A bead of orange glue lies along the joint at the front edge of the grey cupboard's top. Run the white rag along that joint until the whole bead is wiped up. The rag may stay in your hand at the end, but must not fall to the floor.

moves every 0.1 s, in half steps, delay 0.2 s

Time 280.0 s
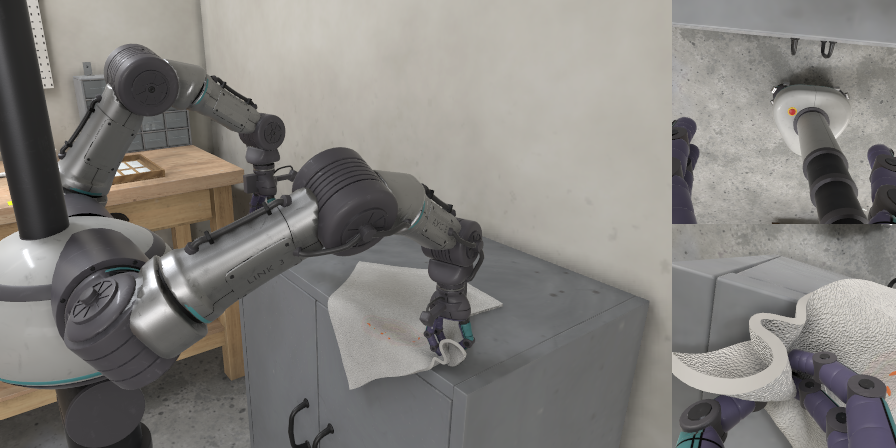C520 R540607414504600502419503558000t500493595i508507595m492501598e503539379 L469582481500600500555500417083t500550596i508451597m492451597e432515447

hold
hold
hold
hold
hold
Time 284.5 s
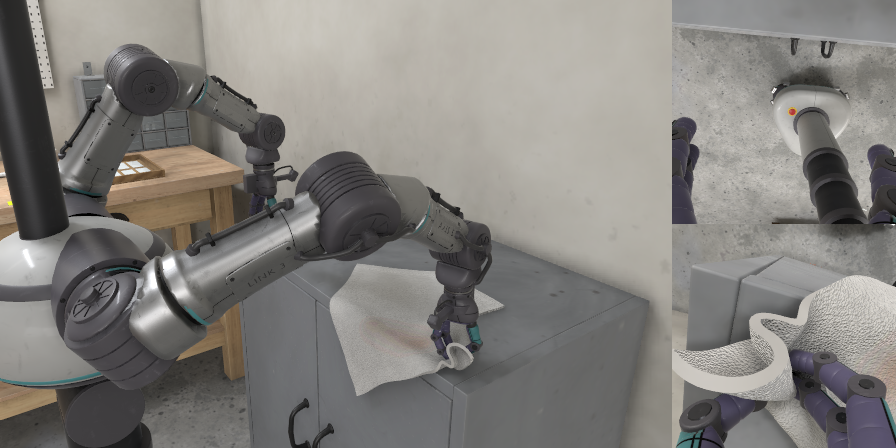C520 R542607412504600502419503558000t500493595i508507595m492501598e503540377 L469582481500600500555500417083t500550596i508451597m492451597e432515447

R503502496
R503502496
R503502496
R503502496
R503502496
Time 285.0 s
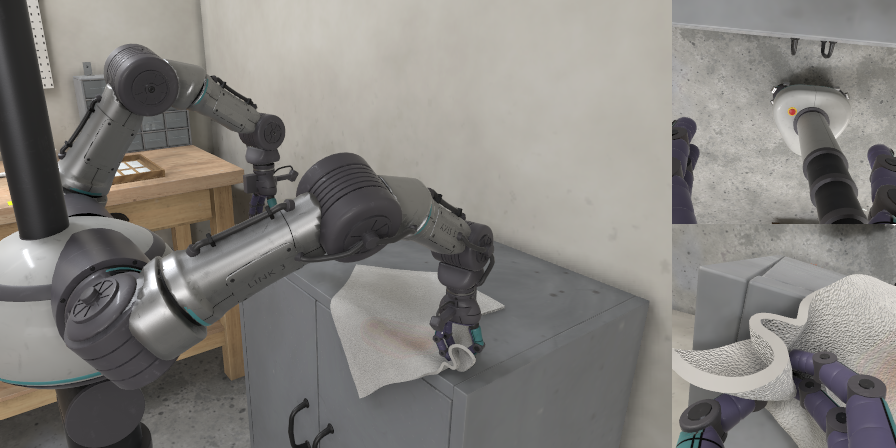C520 R543607412504600502419503558000t500493595i508507595m492501598e504540377 L469582481500600500555500417083t500550596i508451597m492451597e432515447

R503502496
R503502496
R503502496
R503502496
R503502496
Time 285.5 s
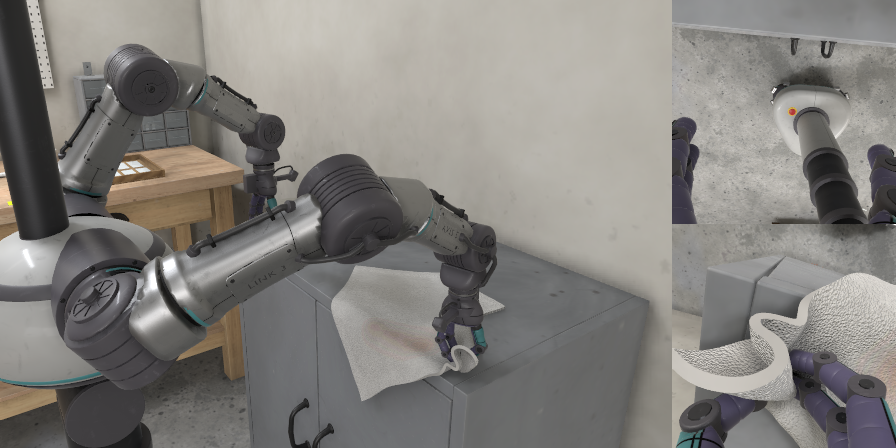C520 R544607411504600502419503558000t500493595i508507595m492501598e504540377 L469582481500600500555500417083t500550596i508451597m492451597e432515447

R503502496
R503502496
R503502496
R503502496
R503502496
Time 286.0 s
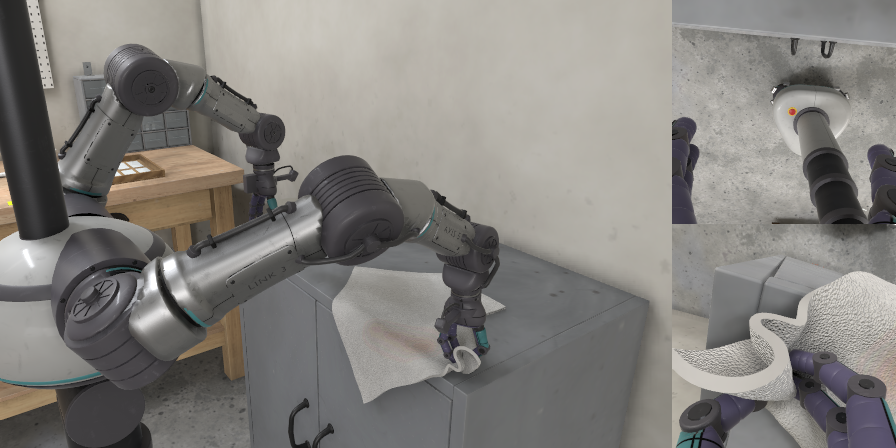C520 R544607410504600502419503558000t500493595i508507595m492501598e504541376 L469582481500600500555500417083t500550596i508451597m492451597e432515447

R503502496
R503502496
R503502496
R503502496
R503502496
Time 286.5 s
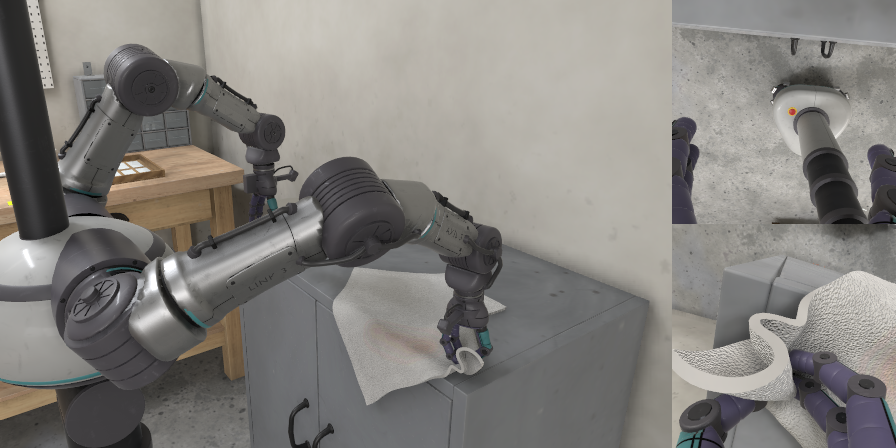C520 R545607410504600502419503558000t500493595i508507595m492501598e504541376 L469582481500600500555500417083t500550596i508451597m492451597e432515447

hold
R497502504
R489502510499500503500
R481502521
R474502529501500502500
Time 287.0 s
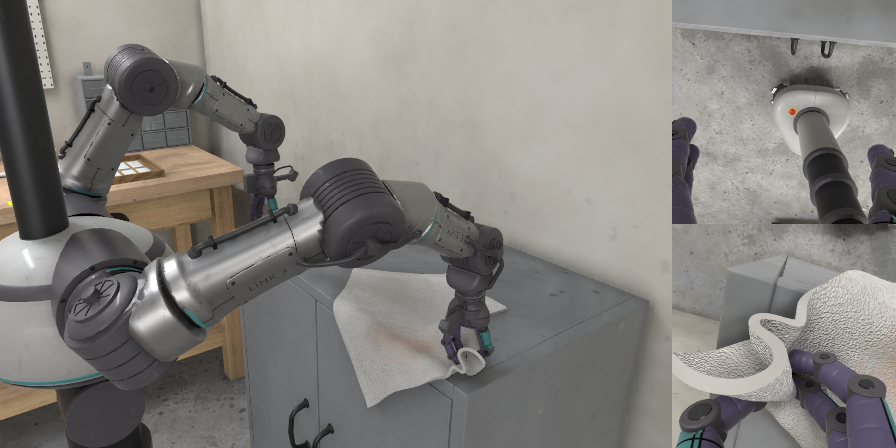C520 R545607410504600502419503558000t500493595i508507595m492501597e504541376 L469582481500600500555500417083t500550596i508451597m492451597e432515447

R472502532
R470502533
R472502530
R479500524
R487500513
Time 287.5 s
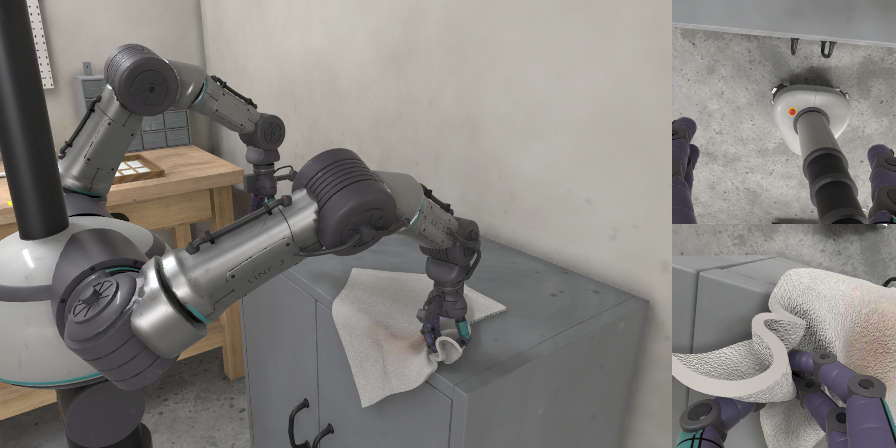C520 R538607417503600502419502558000t500493595i508507595m492501597e502539380 L469582481500600500555500417083t500550596i508451597m492451597e432515447

hold
R498502501
hold
hold
hold
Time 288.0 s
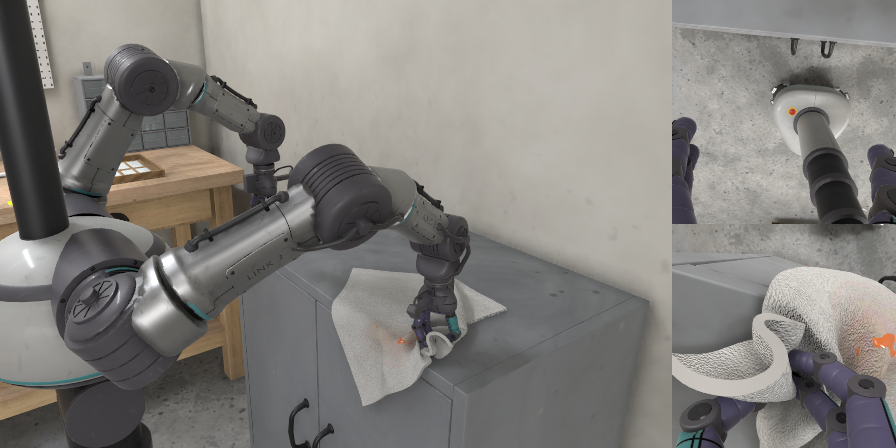C520 R536607419503600502419501558000t500493595i508507595m492501597e501539382 L469582481500600500555500417083t500550596i508451597m492451597e432515447

hold
hold
hold
hold
hold
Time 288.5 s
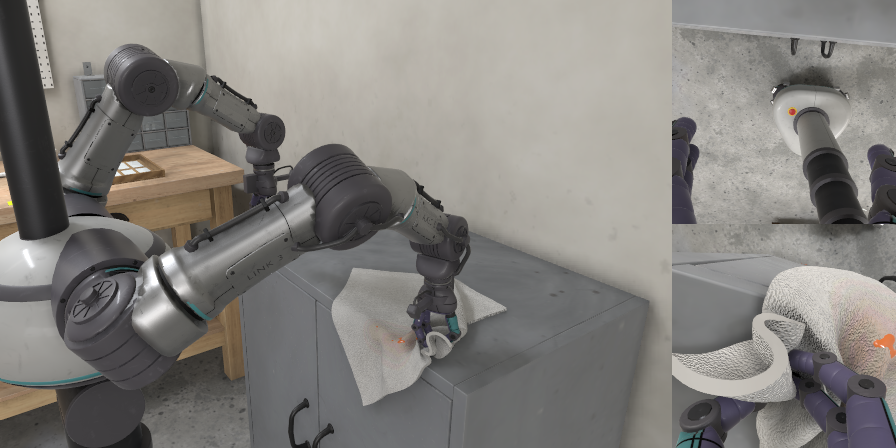C520 R536607419503600502419501558000t500493595i508507595m492501597e501539382 L469582481500600500555500417083t500550596i508451597m492451597e432515447

hold
hold
hold
hold
hold
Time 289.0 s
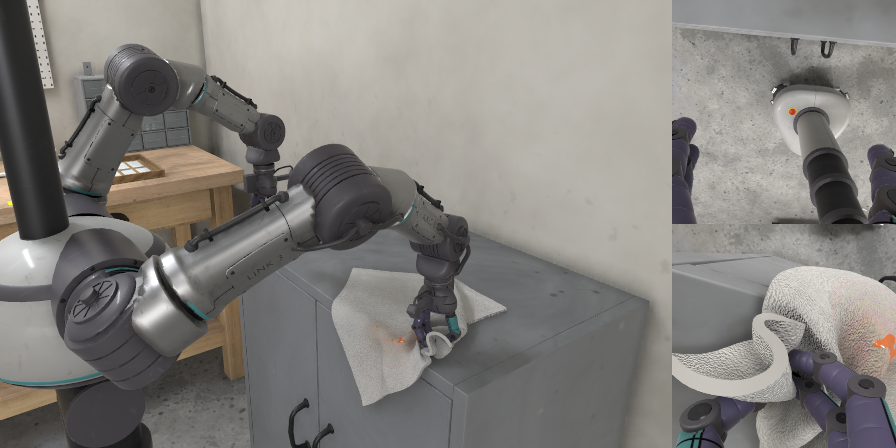C520 R536607419503600502419501558000t500493595i508507595m492501597e501539382 L469582481500600500555500417083t500550596i508451597m492451597e432515447

hold
hold
hold
hold
hold
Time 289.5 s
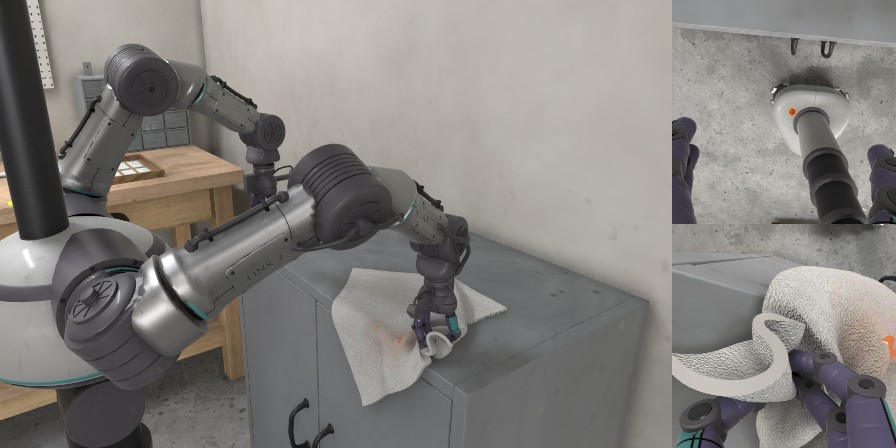C520 R536607419503600502419501558000t500493595i508507595m492501597e501539382 L469582481500600500555500417083t500550596i508451597m492451597e432515447

hold
hold
hold
hold
R497502504
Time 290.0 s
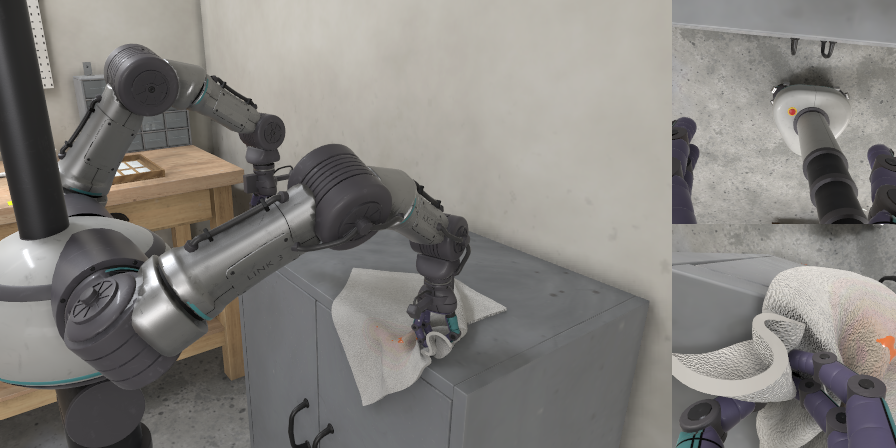C520 R536607419503600502419501558000t500493595i508507595m492501597e501539382 L469582481500600500555500417083t500550596i508451597m492451597e432515447

R493504508
R491504509
R491502509503500501500
R489504510
R489504510500500500500
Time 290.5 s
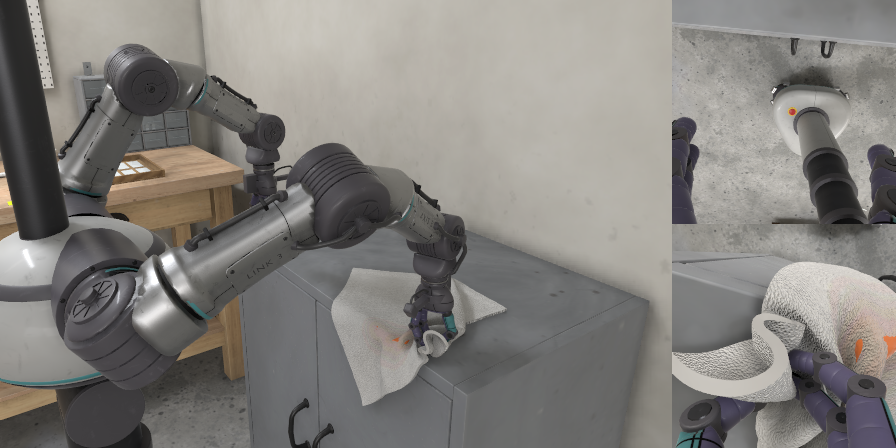C520 R535607421503600502419501558000t500493595i508507595m492501597e501539383 L469582481500600500555500417083t500550596i508451597m492451597e432515447

R491504509
R491504509
R491504509
R490504512
R490504512
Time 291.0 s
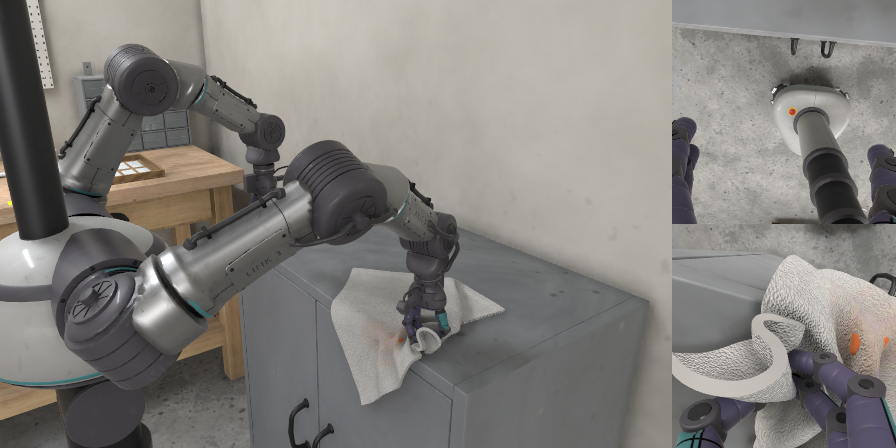C520 R533607423503600503419501558000t500493595i508507595m492501597e500538384 L469582481500600500555500417083t500550596i508451597m492451597e432515447

R491504509
R491504509
R489504510
R490504512
R492504511
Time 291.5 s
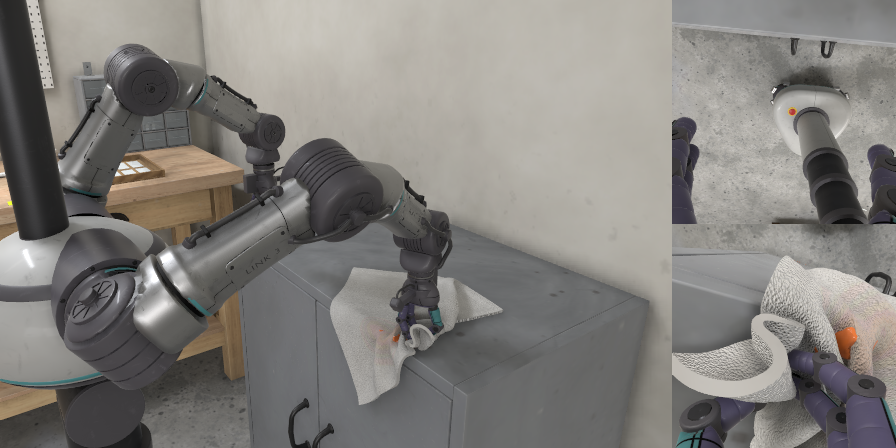C520 R531607425503600503419501559000t500493595i508507595m492501597e499538386 L469582481500600500555500417083t500550596i508451597m492451597e432515447

R491504509
R489504510
R490504512
R492504511
R491504509501500502500
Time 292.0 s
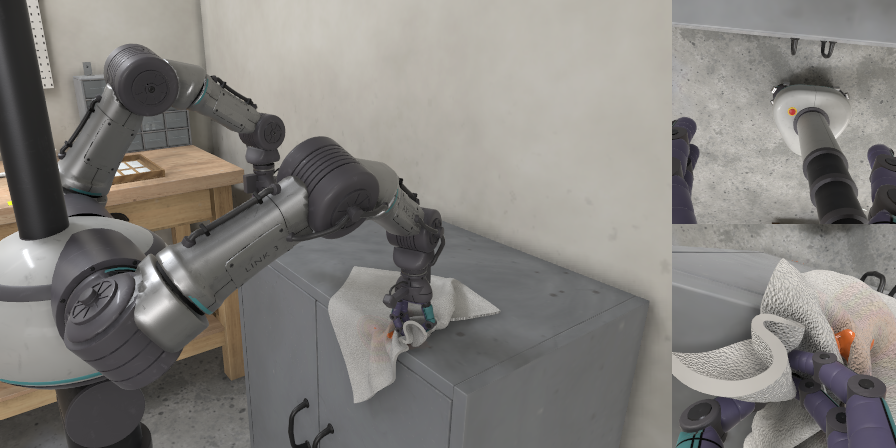C520 R529607428503600503419501558000t500493595i508507595m492501597e498538387 L469582481500600500555500417083t500550596i508451597m492451597e432515447

R489504510
R489504510
R491504509
R491504509
R492506511
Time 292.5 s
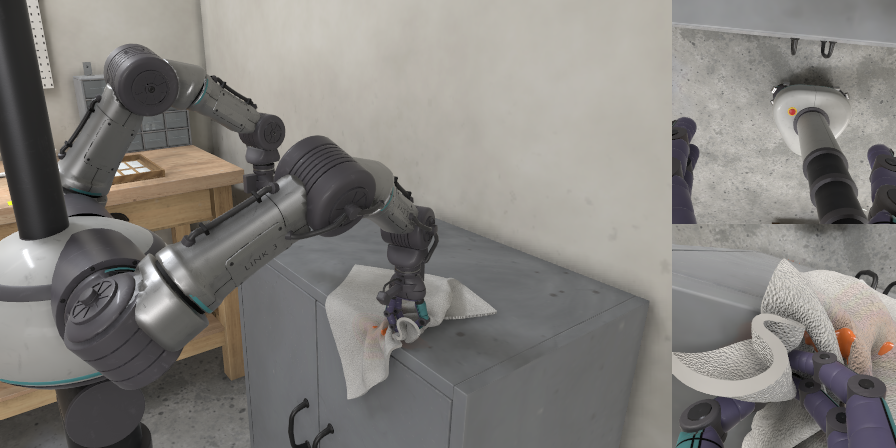C520 R527607430503600503419500558000t500493595i508507595m492501597e498538389 L469582481500600500555500417083t500550596i508451597m492451597e432515447

R490504512
R489504510
R489504510
R491504509
R492504511
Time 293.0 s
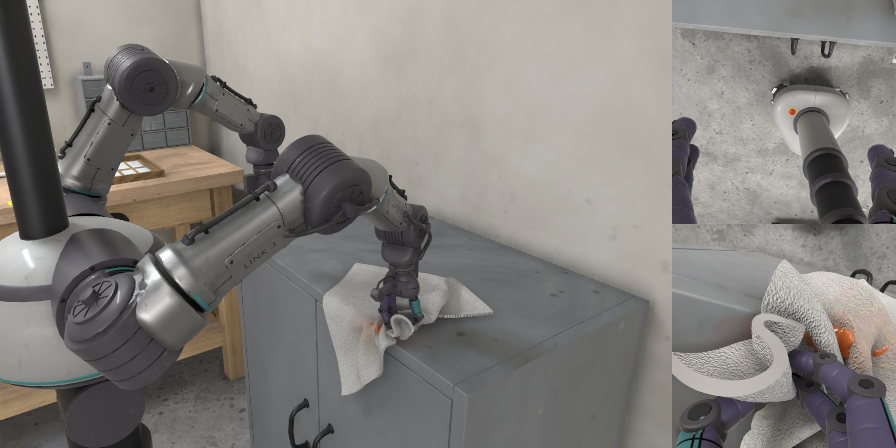C520 R525607432503600503419500559000t500493595i508507595m492501597e497538390 L469582481500600500555500417083t500550596i508451597m492451597e432515447

R490504512
R489504510
R491504509
R491504509
R492504511
